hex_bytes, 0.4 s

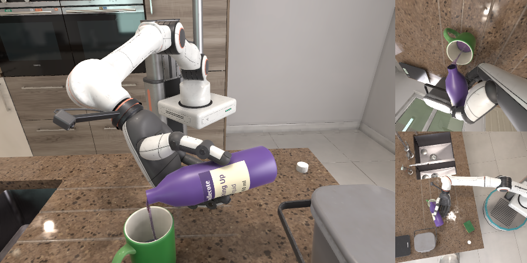R 30 243 322, 90 -4 -44, 6 100 2, 53, tips 23 26 177, 29 100 178, 5 102 178, -18 93 172, -40 96 155. Camera 1310, -1 44 90, 100 2 0

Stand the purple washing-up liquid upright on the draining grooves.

7FE87B7FC70280071EB6F800800800800800800800800800800800800800800800
